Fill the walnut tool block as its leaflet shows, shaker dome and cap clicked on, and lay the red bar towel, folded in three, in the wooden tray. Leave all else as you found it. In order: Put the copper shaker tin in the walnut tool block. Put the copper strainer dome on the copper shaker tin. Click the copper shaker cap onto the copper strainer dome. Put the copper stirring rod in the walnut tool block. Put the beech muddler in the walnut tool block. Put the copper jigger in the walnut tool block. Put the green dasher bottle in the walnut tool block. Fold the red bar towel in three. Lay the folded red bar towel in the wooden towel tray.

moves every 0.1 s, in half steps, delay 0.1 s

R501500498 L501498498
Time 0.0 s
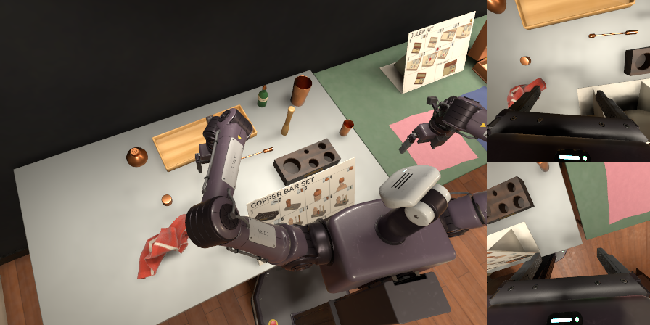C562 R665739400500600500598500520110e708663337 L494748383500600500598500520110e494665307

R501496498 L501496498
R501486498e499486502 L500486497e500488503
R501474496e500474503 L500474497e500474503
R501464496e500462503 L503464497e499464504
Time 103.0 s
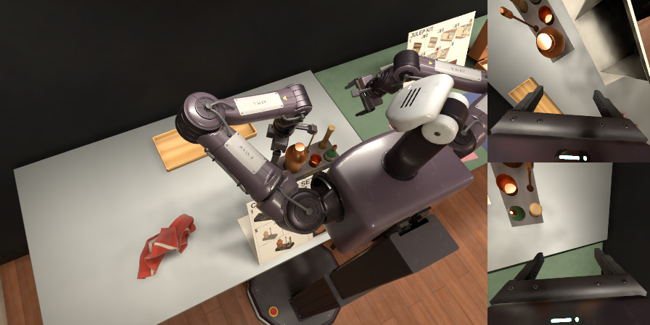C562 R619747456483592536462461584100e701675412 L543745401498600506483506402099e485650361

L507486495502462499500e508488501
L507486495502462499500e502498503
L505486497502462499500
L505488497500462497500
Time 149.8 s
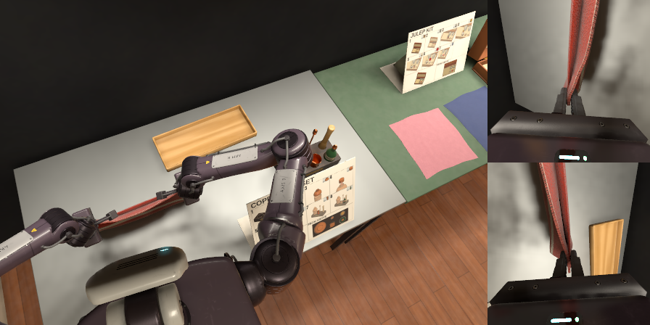C562 R466780380482590539462457582008e546682362 L393780345482590539538543418008e357684270

B511437500
B512437501
B512438501
B511439500
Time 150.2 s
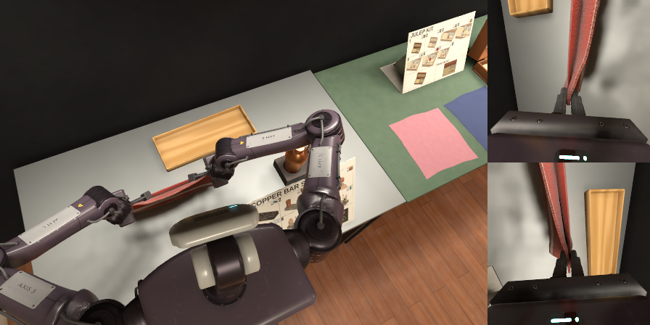C562 R489780396481590539462457582008e569682379 L416780361482590539538543418008e380684286

B511441500
B510444500
B509448501
B508454501
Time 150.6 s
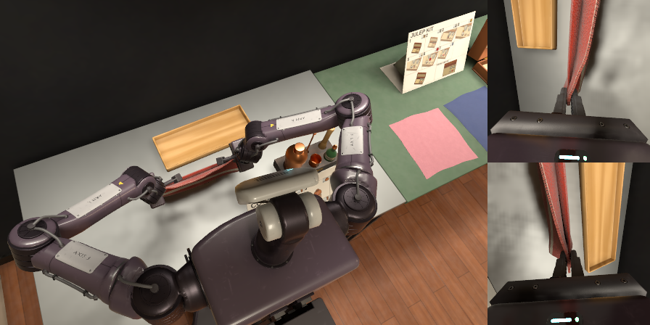C562 R511780411481590539462457582008e591682394 L438780377482590539538543418008e402684301

L497498495 B508459500
R497498495503500499500 B507465500
R497498497 B505472500
B504479500
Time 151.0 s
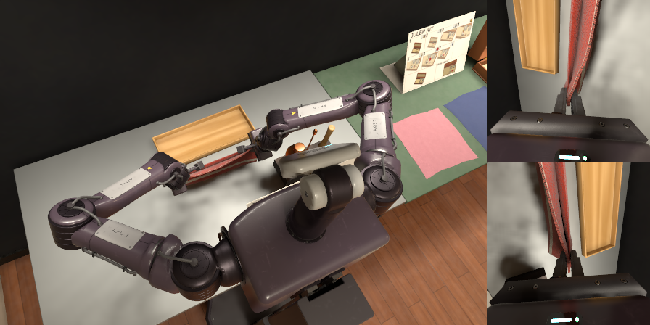C562 R527780422481590539461457582008e606682405 L454780388481590539539543418008e418684312

B503487500
B501494501
hold
hold
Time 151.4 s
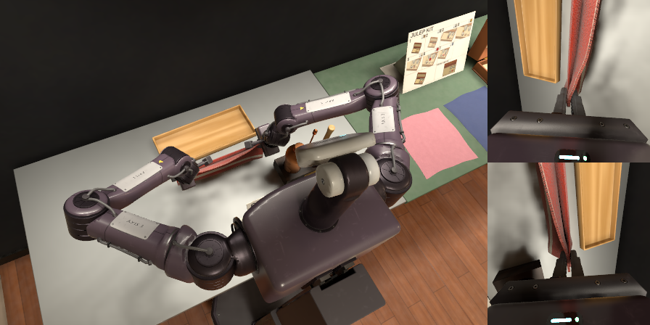C562 R532780426481590539461457581008e611682409 L459780391481590539539543418008e423684315

hold
hold
hold
hold
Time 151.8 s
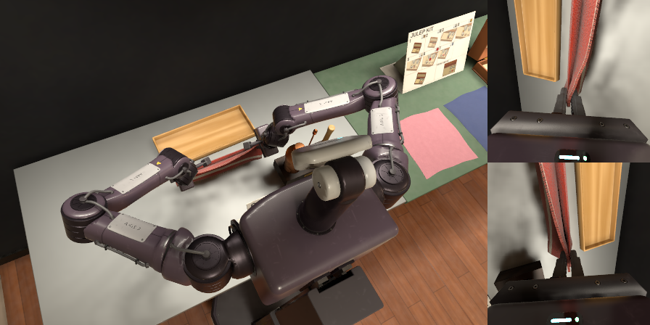C562 R531780425482590539461457581008e611682409 L458780391482590539539543419008e423684315

hold
hold
hold
R501498498 L501498498
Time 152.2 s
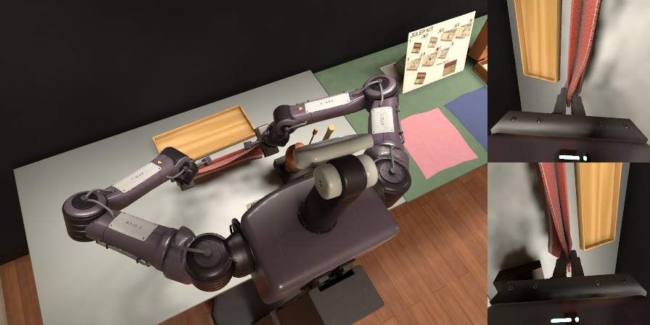C562 R532780426481590539461457581008e611682409 L459780391482590539539543419008e423684316

R498498506 L498498506
R494500519 L495500517
R487502542500498500500 L486502537
R477502566 L475502564500498500500
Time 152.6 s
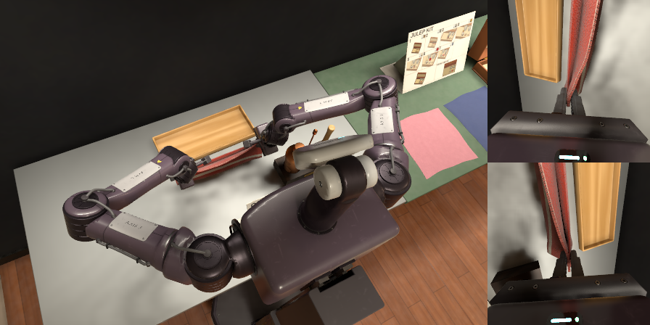C562 R531780428482590539461457581008e610682409 L458780393481590539539543419008e423684316

R469502584 L470502581500496500500
R468504593502498501500e456502507 L467504588e532504557
R468508586e452504506 L468510580e535508555
R472516573502498501500e451514503 L475520565502498501500e530516543
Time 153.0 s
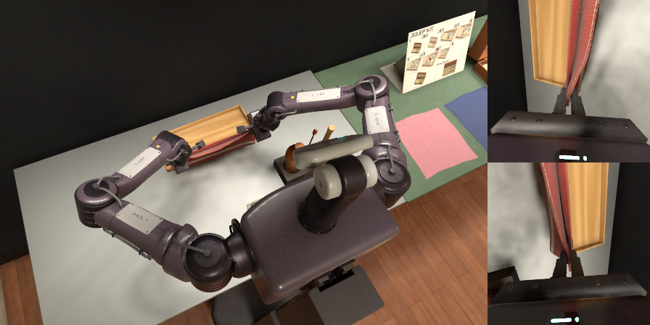C562 R524782445481590538460457581008e604683410 L452782410481590538540543419008e428685326

R481530553502498501500e454524500 L482536543e530524537
R488544530 L488546524
R491550520 L488548517
R491544522 L487544521
